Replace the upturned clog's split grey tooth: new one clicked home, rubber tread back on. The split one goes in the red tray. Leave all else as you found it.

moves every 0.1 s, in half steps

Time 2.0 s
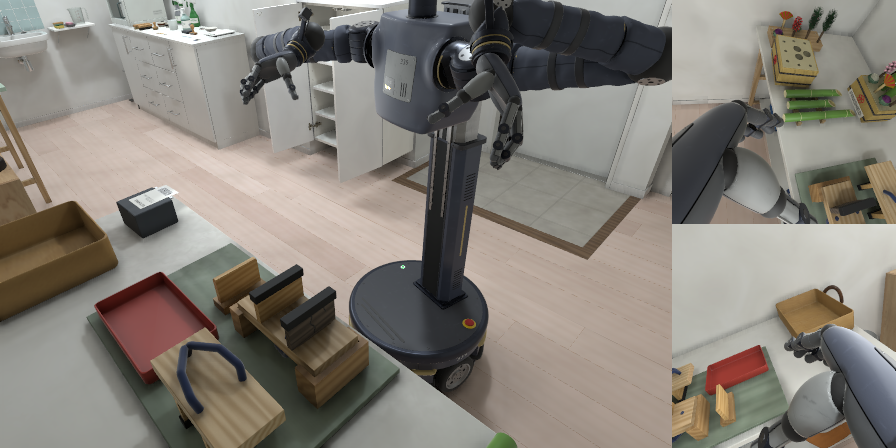C534 R457577512501559420401489491096t515488623i521606624m504606625r487607622l472604602e441575618 L546566407433564462434471569096t515512623i521394624m504394625r487393622l472396602e638551448

hold
B501500504
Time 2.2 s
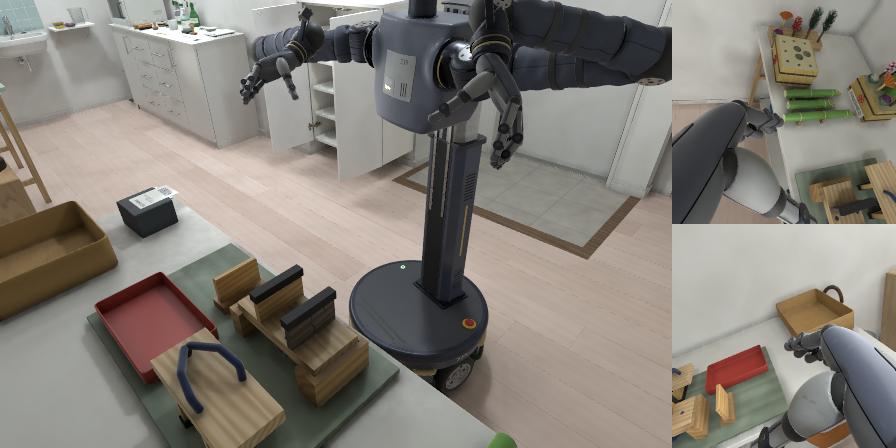C534 R457577512501559420401489491096t515488623i521606624m504606625r487607622l472604602e441575618 L546566407433564462434471569096t515512623i521394624m504394625r487393622l472396602e638551448

B503500515
B505500530
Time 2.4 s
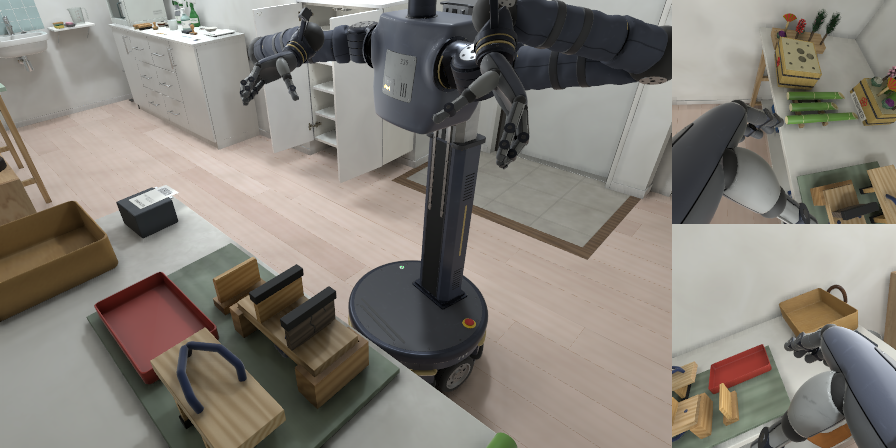C534 R458577509503559419401489488096t515488623i521606624m504606625r487607622l472604602e439575616 L550565407434563460432471567096t515512623i521394624m504394625r487393622l472396602e639551449

R500500497 L502500499 B507500545
R502500496 L503502497 B509501556
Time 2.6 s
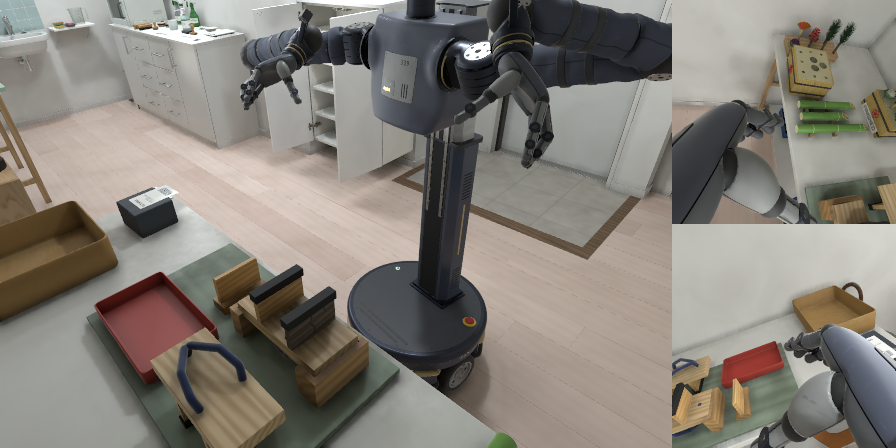C534 R461577500509559420402489481096t515488623i521606624m504606625r487607622l472604602e435575607 L560566405437564456427471562096t515512623i521394624m504394625r487393622l472396602e645551454

B511501565
L503500500 B513501570
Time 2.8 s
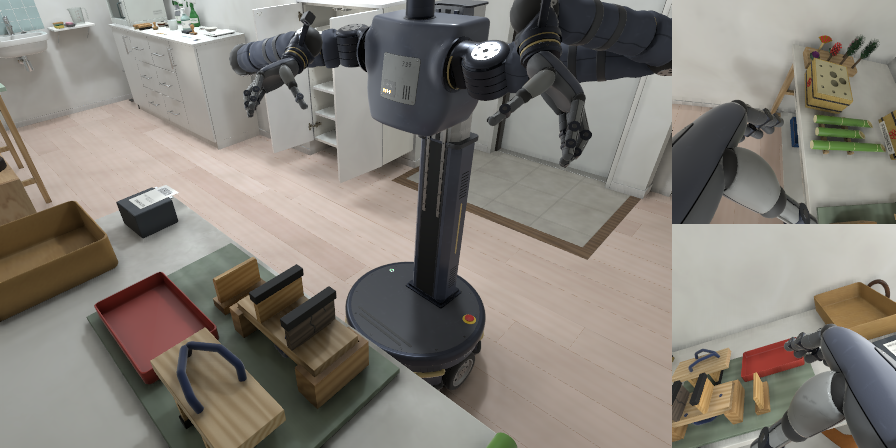C534 R465577488517559421405489471096t515488623i521606624m504606625r487607622l472604602e429575593 L574566404442564449421471554096t515512623i521394624m504394625r487393622l472396602e653551461

B513501573
B513501573
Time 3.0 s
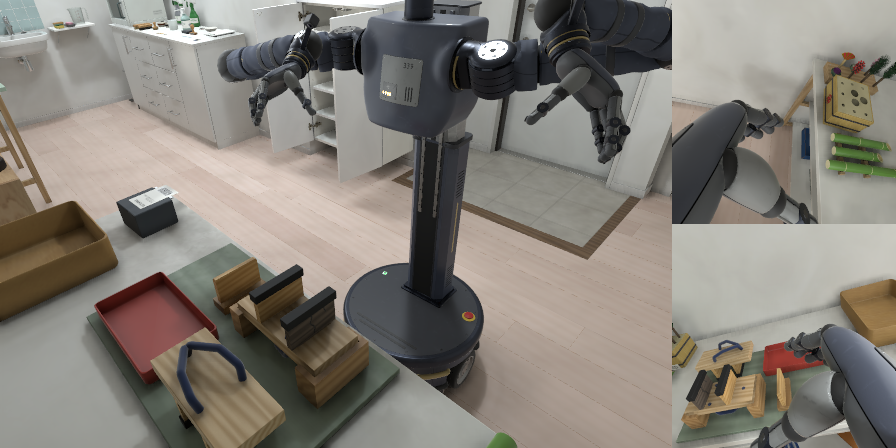C534 R471578476526559424409489461096t515488623i521606624m504606625r487607622l472604602e424575576 L588566405448564443416471545096t515512623i521394624m504394625r487393622l472396602e661551470

R502500499 B512501568
B510501560
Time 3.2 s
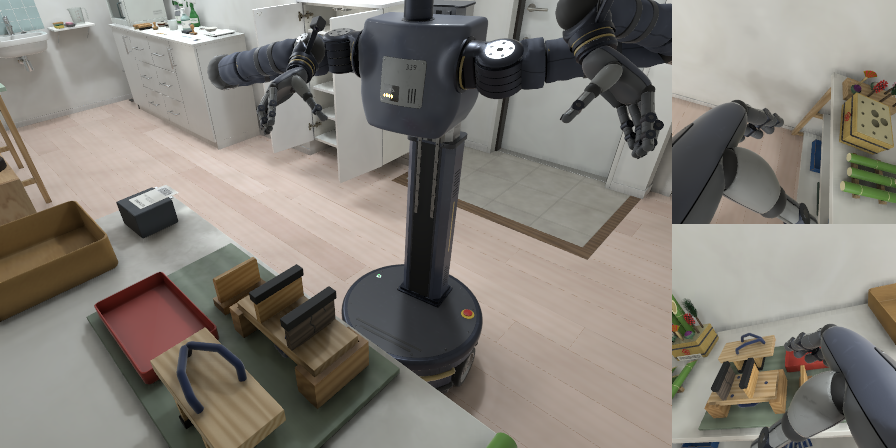C534 R478577466533559427413489452096t515488623i521606624m504606625r487607622l472604602e421575560 L602566406453564438412471537096t515512623i521394624m504394625r487393622l472396602e668551479

B508501550
R498498504 L498498501 B507500538
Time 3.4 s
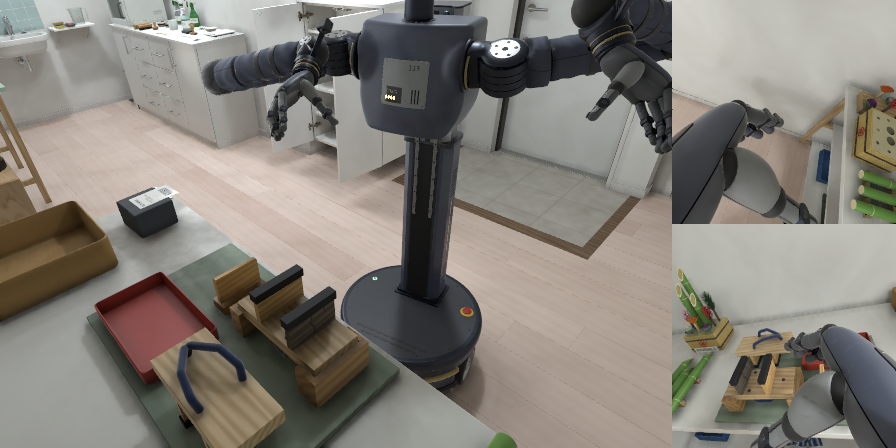C534 R484578459538559429417489446096t515488623i521606624m504606625r487607622l472604602e420575547 L611566408458564435409471530096t515512623i521394624m504394625r487393622l472396602e672551487

B504500523
R497500503 B502500509
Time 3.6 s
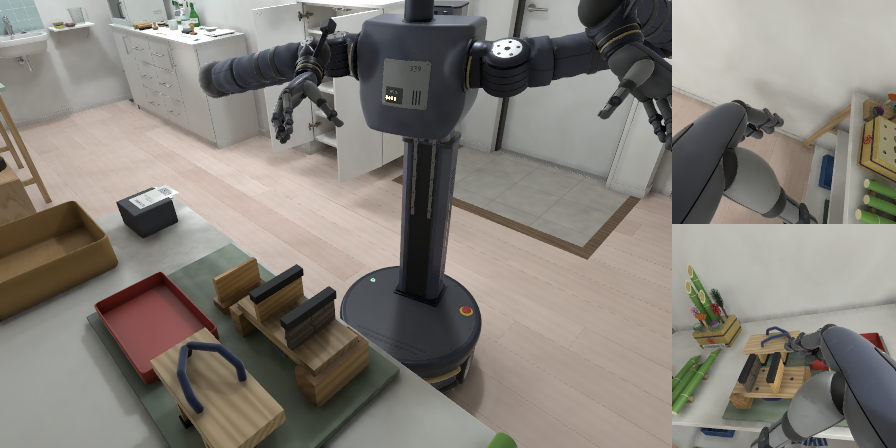C534 R486577456540559430418489444096t515488623i521606624m504606625r487607622l472604602e419575541 L615566409460564434408471528096t515512623i521394624m504394625r487393622l472396602e674551490

L497500500
hold
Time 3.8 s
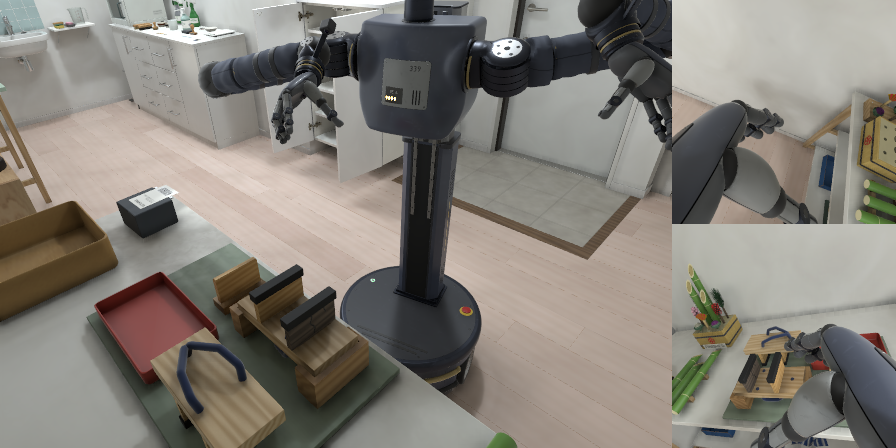C534 R486577457540559430418489444096t515488623i521606624m504606625r487607622l472604602e419575541 L614566409460563434408471528096t515512623i521394624m504394625r487393622l472396602e674551490

hold
L500500500
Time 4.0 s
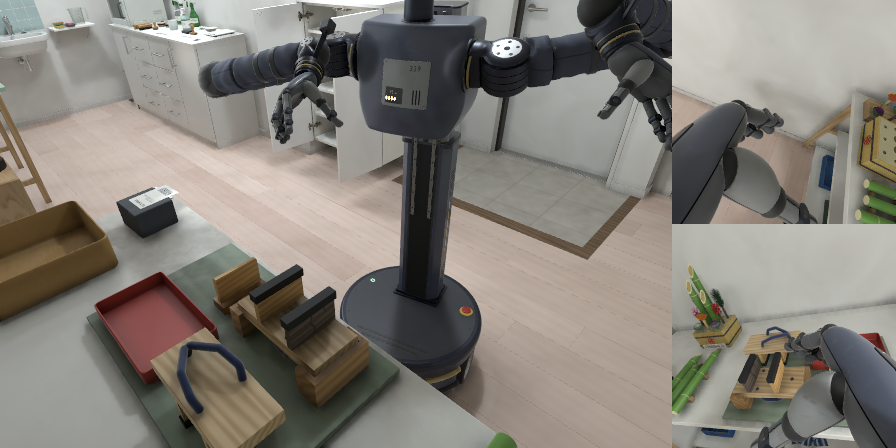C534 R486577457540559430418489444096t515488623i521606624m504606625r487607622l472604602e419575541 L614566409460564434408471528096t515512623i521394624m504394625r487393622l472396602e674551490

hold
hold
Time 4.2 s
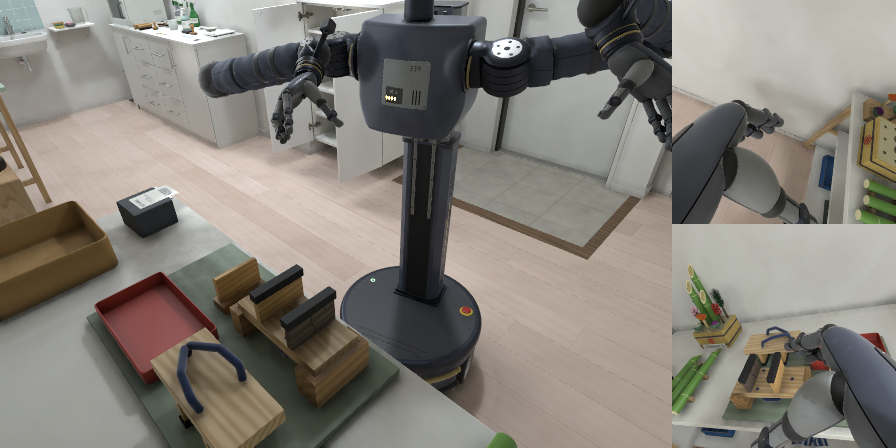C534 R486577457540559430418489444096t515488623i521606624m504606625r487607622l472604602e419575541 L614566409460564434408471528096t515512623i521394624m504394625r487393622l472396602e674551490

R496504495497506484500t500505501i500496501m500495500r500495500l500497502 L483506496502498512500t500495501i500504501m500505500r500505500l500503502
R493510488493512467500t500512501i500488501m500488500r500488500l500491505 L464514491503496526500t500489501i500512501m500512500r500512500l500509505
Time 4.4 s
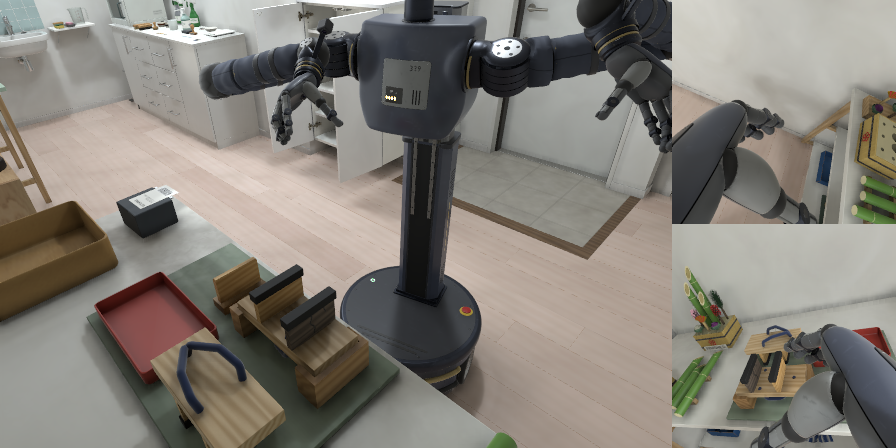C534 R485578456542555428416495446096t515491624i521602625m504603625r488603622l472603603e419576541 L612566409457561434410465527096t515509624i521397625m504397625r487397622l472397603e674552488

R491516479489520446500t500512501i500487501m500488500r500488500 L443524485505494540500t500488501i500513501m500512500r500512500
R490516475487526431500t500512500i500489500m500488500r500488500l501491504 L427528480508492553500t500487500i500511500m500512500r500512500l501509504
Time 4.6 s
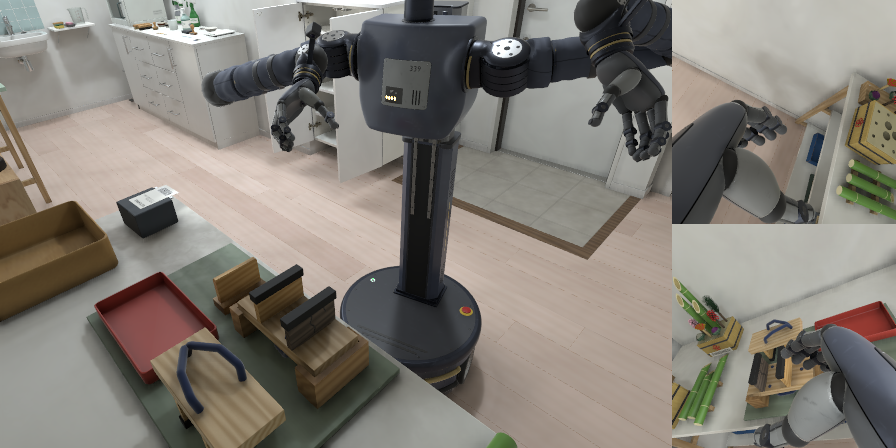C534 R485579453547542422412512453078t515500624i521593626m504594625r488594622l472596607e420581542 L605569407449555434416451524078t515500624i521407626m504406625r488405622l472404607e673554484

R488514473486528423500t500512500i500489500m500488500r500488500l501490503 L421528480512490558500t500488500i500511500m500512500r500512500l501510503
R488514473488530422500t500512500i500489500m500488500r500488500l500490502 L419526481516488557500t500488500i500511500m500512500r500512500l500510502
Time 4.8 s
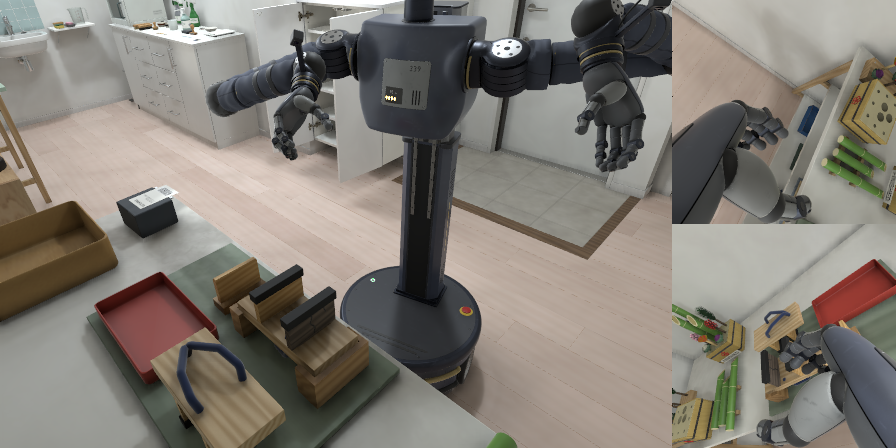C534 R483580450548524416415535461064t515508624i521586626m504587625r488586622l473589609e421588542 L596572404440546434428432518063t515492624i521414626m504414625r488413622l473411609e671557478

R491512476489530421500t500512500i500489500m500488500r500488500l500488501 L418524485517488556500t500487500i500511500m500512500r500512500l500512501
R491510476489530421500t500511500i500489500m500488500r500489500l500488500 L418522485519486554500t500489500i500511500m500512500r500511500l500512500
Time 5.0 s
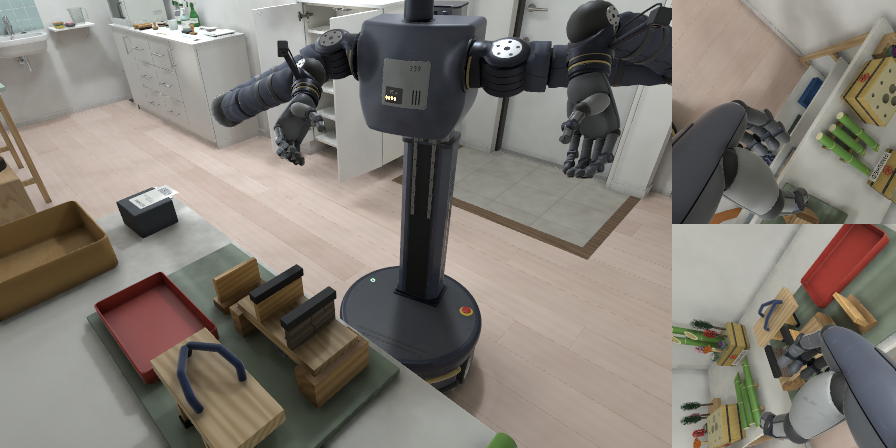C534 R482580447543507410424557469049t515515624i521579626m504579625r488579622l472581609e423595541 L587574403435537434443418509048t515485625i521421626m504421625r488421622l472419609e669560472

R491510476489530424500t500503500i500498500m500499500r500495500l500494500 L416520486523484553500t500498500i500502500m500501500r500505500l500506500
R491510476490530422500t501513498i500493499m500497499r500496500l500496500 L415520485526484551500t501487498i500508499m500504499r500504500l500504500
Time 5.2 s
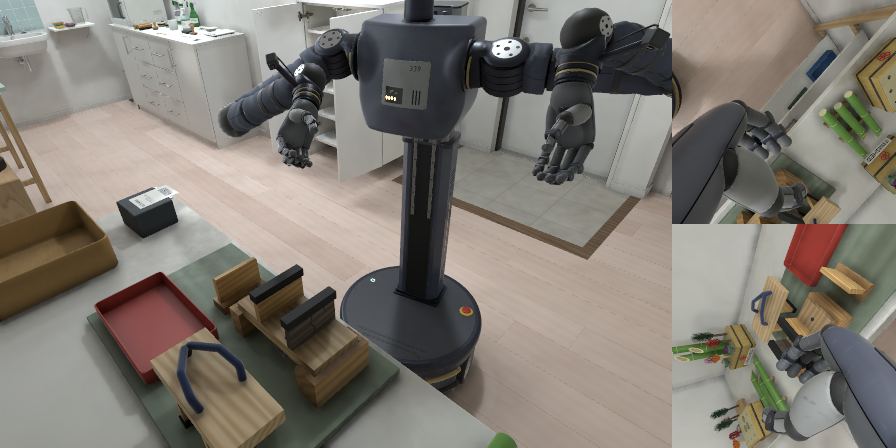C534 R481581444533493406440576474044t515518624i521576626m504577625r488575622l472577609e427602539 L577576401433530433460408498043t515482624i521424626m504423625r488425622l472423609e666564465

R491510476492530421500t500503500i500497500m500497500e539556478 L415520488530484548500t500497500i500503500m500503500
R492512478493532423500t500509498i500492499m500495499 L415520488531482547500t500490498i500508499m500505499
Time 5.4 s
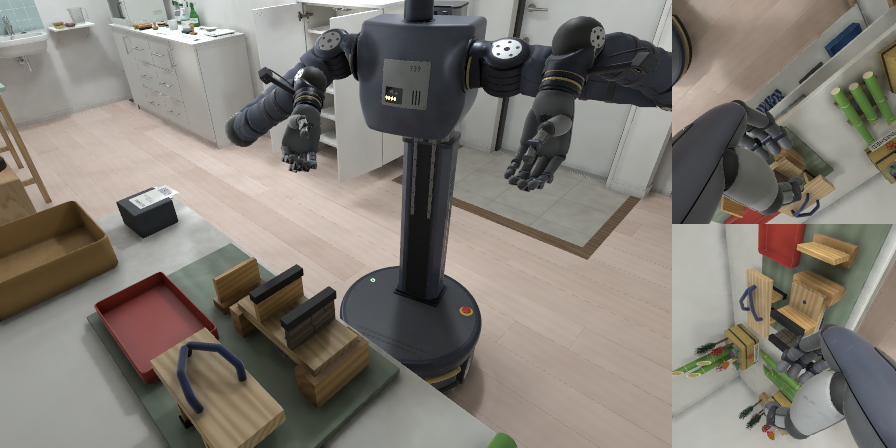C534 R479582442518483403462590477034t515524624i521572625m504574625r488574622l472575609e431608537 L568578400432526432478404486034t516476624i521428625m504427625r488426622l472425609e661568458

R494514477493532423500t499497500i500501500m500498500 L414522490533482546500t499503500i500499500m500501500
R494514477493532423500i500501500 L413522492534482544500
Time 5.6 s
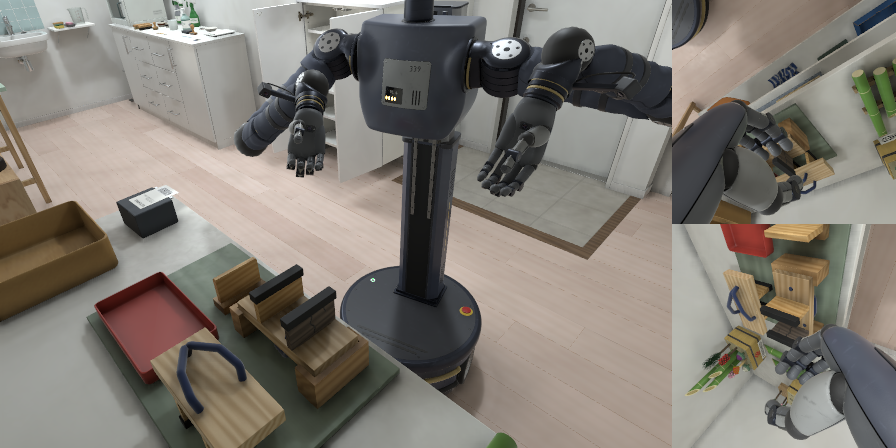C534 R478583439501478402487597478033t515524623i521571625m504573625r488573622l472575609e437614534 L559580398433523430495404473032t515475623i521429625m504427625r488426622l472425609e656573452

R494516477494532424500t500495501 L413524492537482542500t500505501e449534454
R494518477494532424500t500498501i500501500 L413526492540482539500
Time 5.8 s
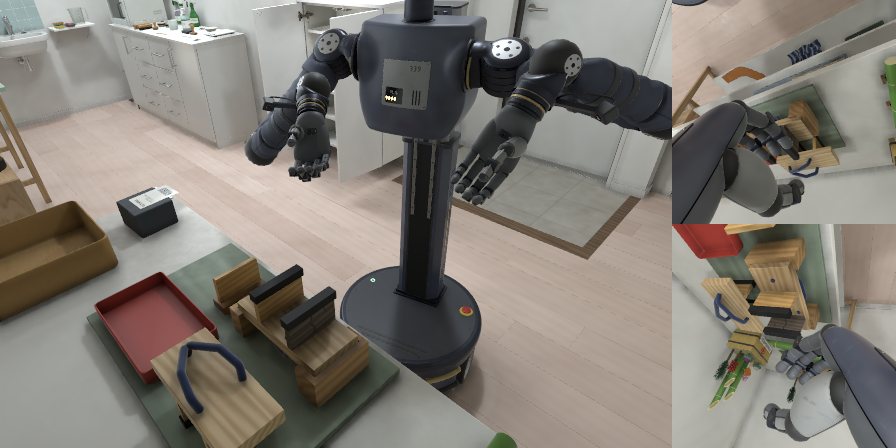C534 R476585437483479404512596476036t515521624i521572625m504573625r488573622l472575609e443620531 L549583397434523428512409459036t515479624i521427625m504427625r488426622l472425609e651577447

R494520477494532424500 L413526492541482537500
R492524478497534424500e557534478 L412530495541482534500
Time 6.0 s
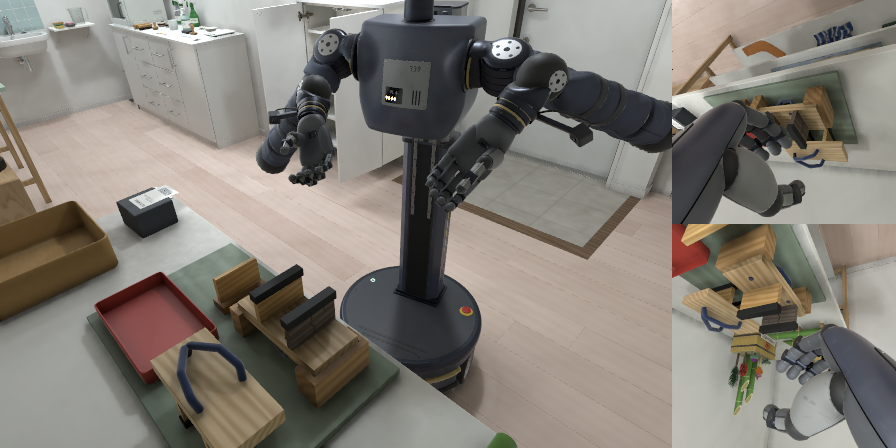C534 R475587434466484407535589472037t515521624i521573625m504573625r488573622l472575609e451625528 L540586396436526428527419447037t515479624i521427625m504427625r488426622l472425609e644581442

R491528476497534424500e532512482 L412534495542482532500
R492530475497534427500e514502486 L412536495544482528500
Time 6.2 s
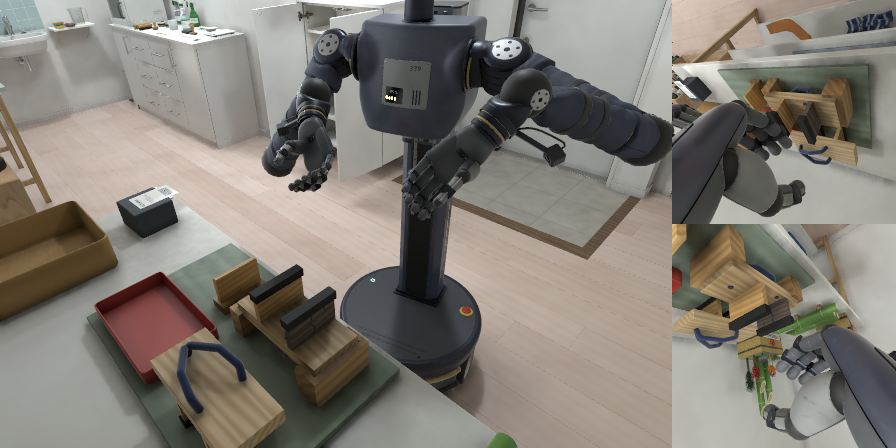C534 R473591432451495413554577465037t515521624i521573625m504573625r488573622l472575609e455627526 L530590395438530428540433437037t515479624i521427625m504427625r488426622l472425609e637585439

R492534475497534427500e511502488 L414540493544484526500
R490536475498534429500e514504491 L416544492543484524500
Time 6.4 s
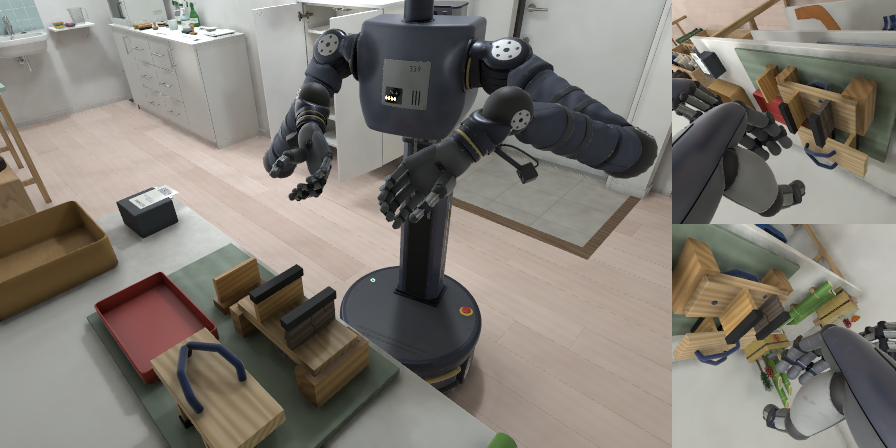C534 R472595429441509420568560457037t515521624i521573625m504573625r488573622l472575609e456627525 L521595395439537430549448430037t515479624i521427625m504427625r488426622l472425609e630590436

R488540473498534429500e502498496 L416548492543484524500
R488542473498532432500e492492499 L417550491543484521500
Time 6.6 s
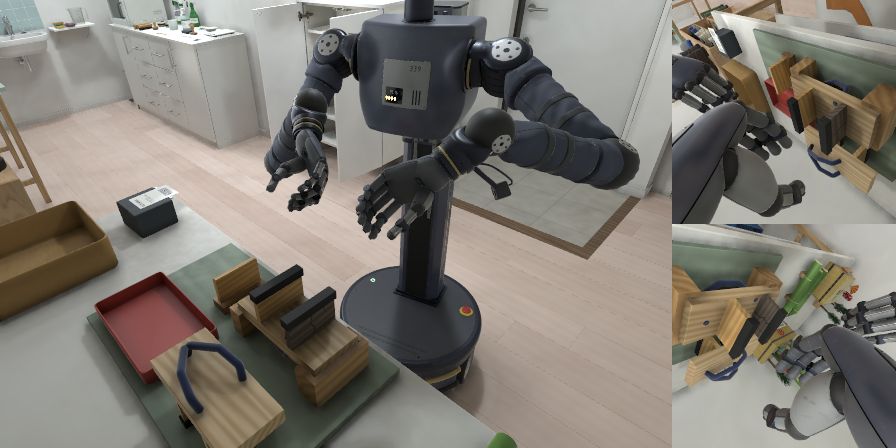C534 R471600426436525428575541448037t515521624i521573625m504573625r488573622l472575609e457627524 L512600394440543433557464426037t515479624i521427625m504427625r488426622l472425609e623595434

R486546473499532433500e493496501 L419556489544486518500
R483548473499532436500e503502500 L422556487540488517500
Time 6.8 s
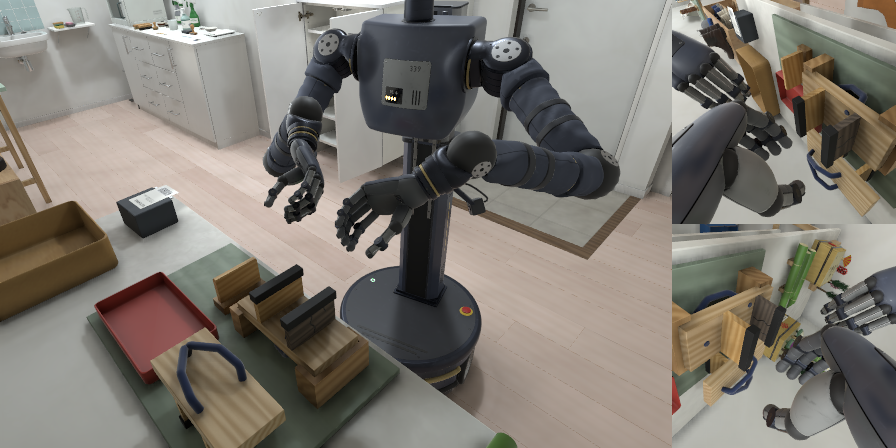C534 R469606424436541435576522439037t515521624i521573625m504573625r488573622l472575609e456627524 L503606393440550437563481425037t515479624i521427625m504427625r488426622l472425609e615599434

R485544476499528446500e500500503 L433550488534490513500
R489536480500522459500e500500503 L450542490526490510500
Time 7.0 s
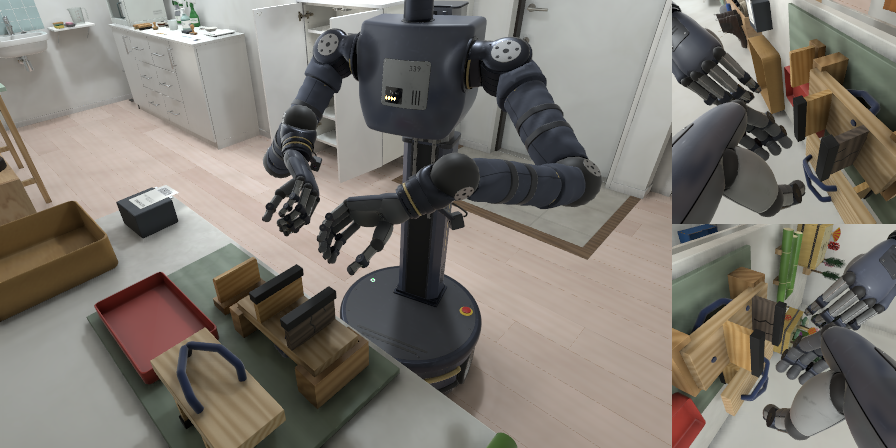C534 R467611421438553442572508431037t515521624i521573625m504573625r488573622l472575609e456627524 L496612391440555441566493425037t515479624i521427625m504427625r488426622l472425609e608603434

R493524488500516472500e500502503 L466528494518494506500
R496516493500510482500e498502501 L479518497511496504500
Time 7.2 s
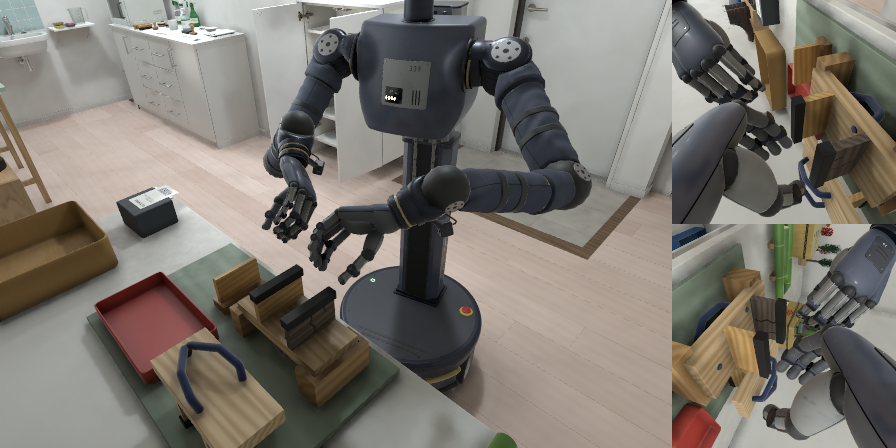C534 R467614420441559445569502427037t515521624i521573625m504573625r488573622l472575609e456627524 L493615391440557444568498427037t515479624i521427625m504427625r488426622l472425609e604605434

R497508497 L490508498505498503500
hold
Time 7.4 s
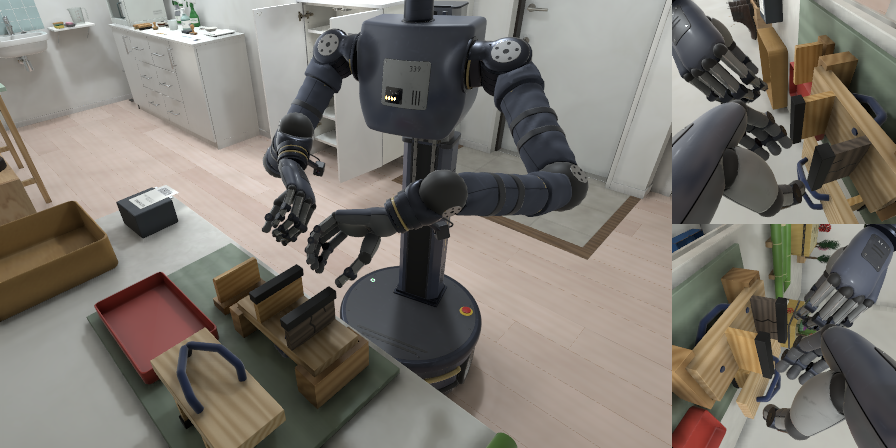C534 R467615420441560446568500427037t515521624i521573625m504573625r488573622l472575609e456627524 L492616391440557444568500427037t515479624i521427625m504427625r488426622l472425609e603606434

R500500500500500500500
hold
L499502498
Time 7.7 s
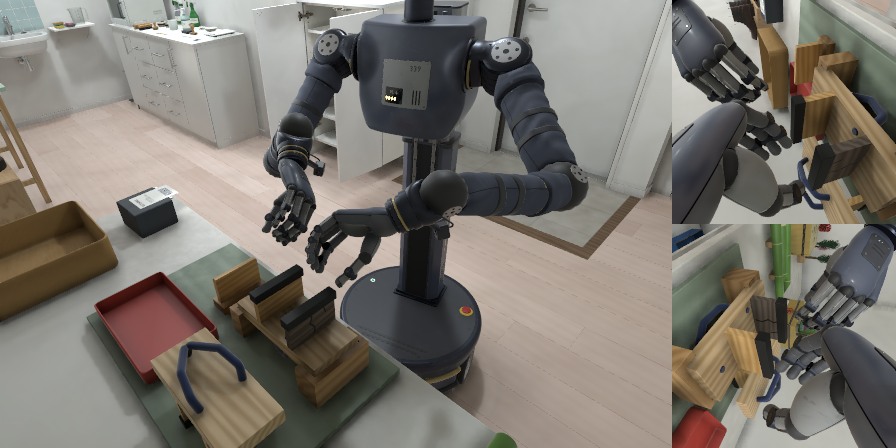C534 R467615420441560446568500427037t515521624i521573625m504573625r488573622l472575609e456627524 L492616391440557444568500427037t515479624i521427625m504427625r488426622l472425609e603606434

L487516487501506502500
L474530475505510503500
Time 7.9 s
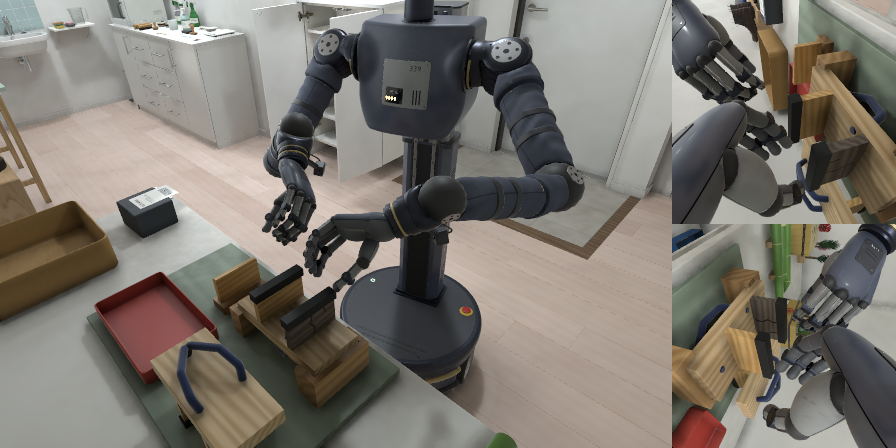C534 R467614420441560446568500427037t515521624i521573625m504573625r488573622l472575609e456627524 L490618389438557446566501425037t515479624i521427625m504427625r488426622l472425609e601606434

L470536470505510503500
L471536472503506503500
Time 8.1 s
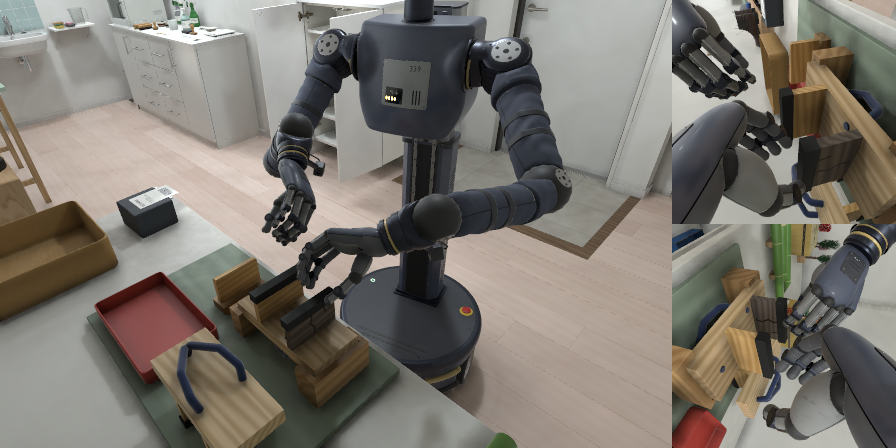C534 R467615420441560446568500427037t515521624i521573625m504573625r488573622l472575609e456627524 L487622386436557450564504423037t515479624i521427625m504427625r488426622l472425609e596607434

L477532478
R501498502 L480528483
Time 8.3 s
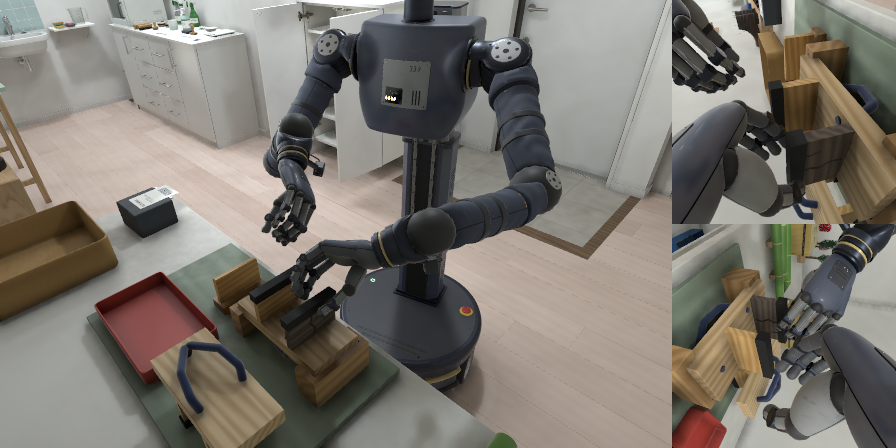C534 R467615420441560446568500427037t515521624i521573625m504573625r488573622l472575609e456627524 L484625383435557450563504423037t515479624i521427625m504427625r488426622l472425609e591607435

L490516490500500500500
L497506497
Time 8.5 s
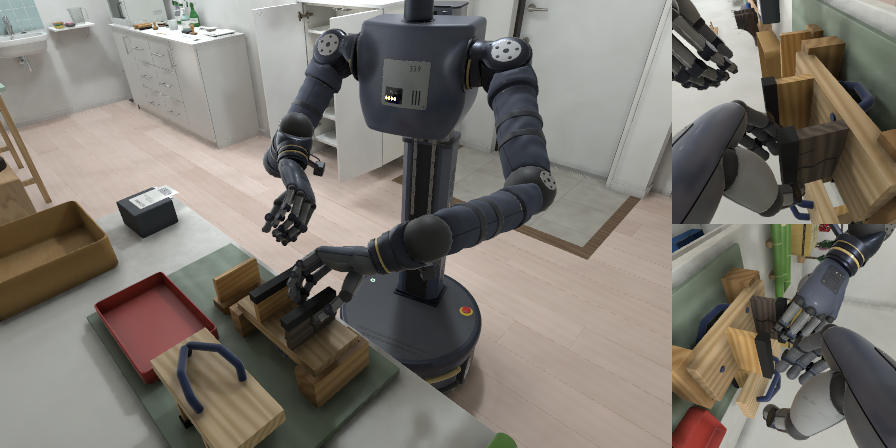C534 R467615420441560446568500427037t515521624i521573625m504573625r488573622l472575609e456627524 L483627382435557450563504423037t515479624i521427625m504427625r488426622l472425609e589607435

hold
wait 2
Lt501493500i500507500m500507500
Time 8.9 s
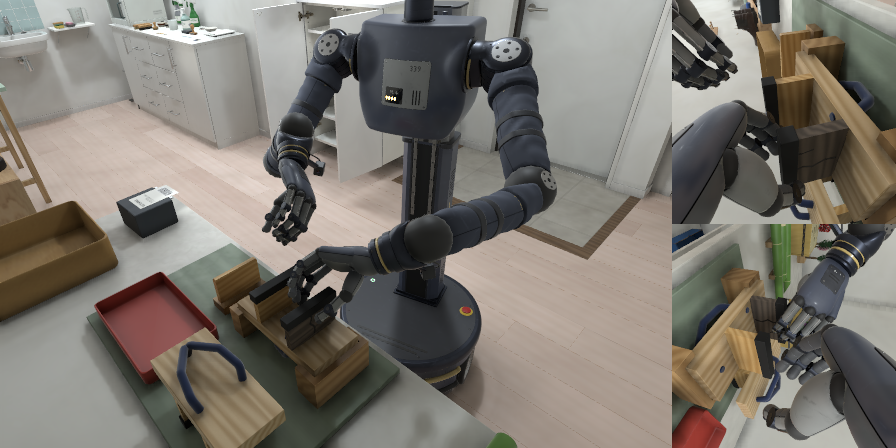C534 R467614420441560446568500427037t515521624i521573625m504573625r488573622l472575609e456627524 L484627382435557450563504423037t515479624i521427625m504427625r488426622l472425609e589607435

Lt501490500i500506501m500507501
Li500507500m500508500
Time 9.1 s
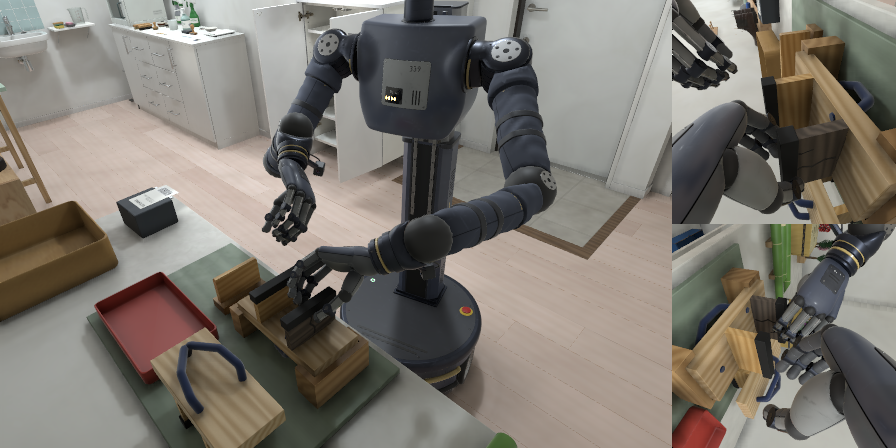C534 R467614420441560446568500427037t515521624i521573625m504573625r488573622l472575609e456627524 L484627382435557450563504423026t516474624i521432626m504432625r488426622l472425609e589607435

Lt500495500i500506500m500506500
hold
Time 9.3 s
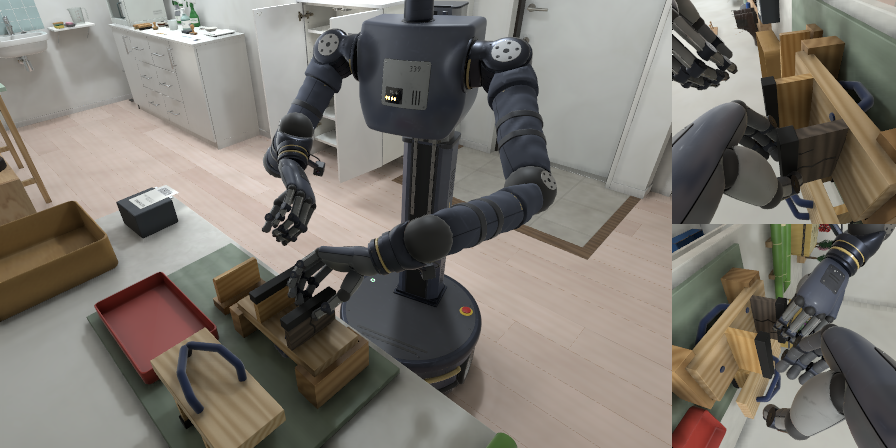C534 R467614420441560446568500427037t515521624i521573625m504573625r488573622l472575609e456627524 L484627382435557450563504423019t516470624i521436626m504436625r488426622l472425609e589607435

hold
hold
Lt500498500i500502499m500502499
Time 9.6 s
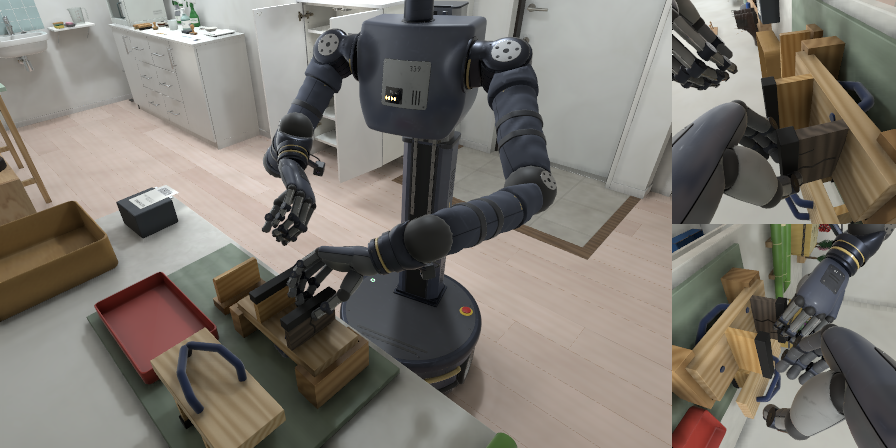C534 R467614420441560446568500427037t515521624i521573625m504573625r488573622l472575609e456627524 L484627382435557450563504423017t516470624i521437626m504437626r488426622l472425609e589607435

Lt500497500i500503499m500503499
Lt499496500
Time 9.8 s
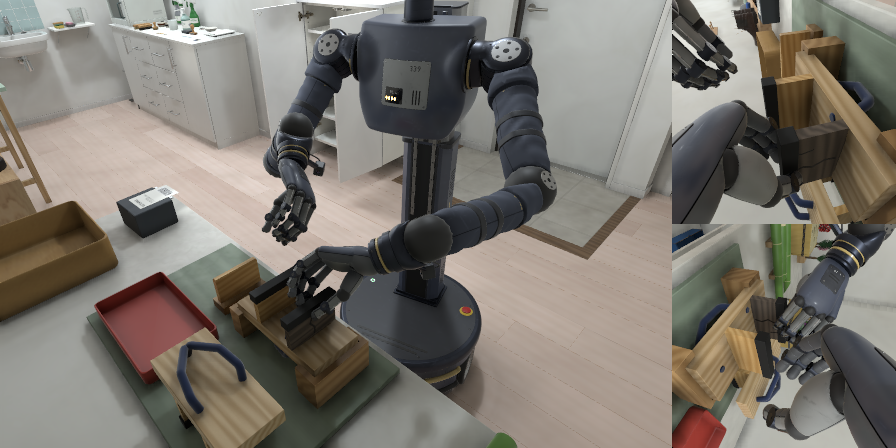C534 R467614420441560446568500427037t515521624i521573625m504573625r488573622l472575609e456627524 L484627382435557450563504423016t516469625i521438625m504438625r488426622l472425609e589607435

Lt499495499
Li500504499
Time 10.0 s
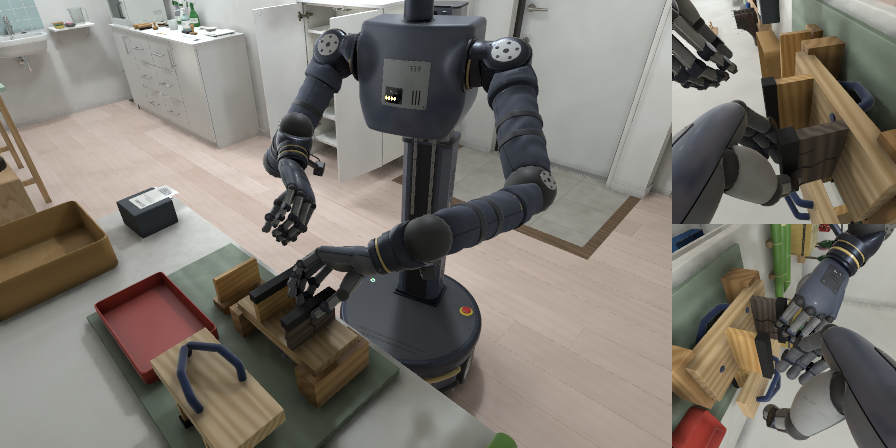C534 R467614420441560446568500427037t515521624i521573625m504573625r488573622l472575609e456627524 L484627382435557450563504423016t516469625i521438625m504438625r488426622l472425609e589607435

L500498500
L500484500
